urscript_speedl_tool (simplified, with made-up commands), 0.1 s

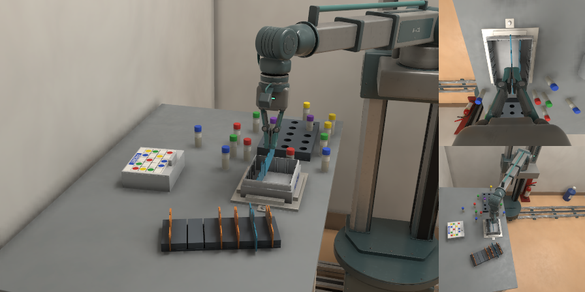R 118 505 1133, -3 99 -10, -97 0 25, 1. Base. Camera 635, 0 41 91, 100 0 0

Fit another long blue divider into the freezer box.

speedl(in_tool([-0.005, -0.005, 0.005, -0.02, 0.01, 0.03]), a=5)
rq_move(255)
set_base([0.000, 0.000, 0.00])
